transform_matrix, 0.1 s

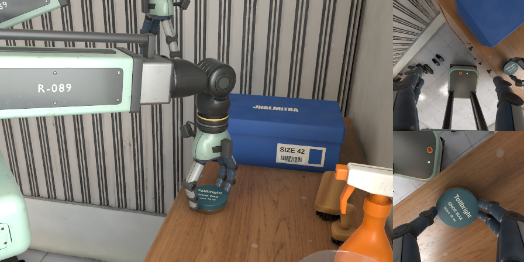R 504 -188 27, 1 4 -100, 97 26 2, 70, tips 0 -46 145, 12 42 146, -12 41 146. L 548 99 251, 0 0 -100, 0 -100 0, 126, tips 0 75 145, 12 -74 147, -12 -74 147. Camera 85 -792 471, 50 78 -38, 84 -54 1
right matrix: -0.257 0.966 0.009 0.504 0.966 0.257 0.036 -0.188 0.033 0.018 -0.999 0.027; gripper: 0.070; thumb: 0.000 -0.046 0.145; index: 0.012 0.042 0.146; middle: -0.012 0.041 0.146
left matrix: 1.000 0.001 0.001 0.548 0.001 -1.000 0.000 0.099 0.001 0.000 -1.000 0.251; gripper: 0.126; thumb: 0.000 0.075 0.145; index: 0.012 -0.074 0.147; middle: -0.012 -0.074 0.147

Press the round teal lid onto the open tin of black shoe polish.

right matrix: -0.258 0.966 -0.001 0.503 0.966 0.258 0.035 -0.188 0.034 0.008 -0.999 0.023; gripper: 0.057; thumb: 0.000 -0.037 0.145; index: 0.012 0.034 0.146; middle: -0.012 0.034 0.146
left matrix: 1.000 0.001 0.000 0.549 0.001 -1.000 0.001 0.098 0.000 -0.001 -1.000 0.251
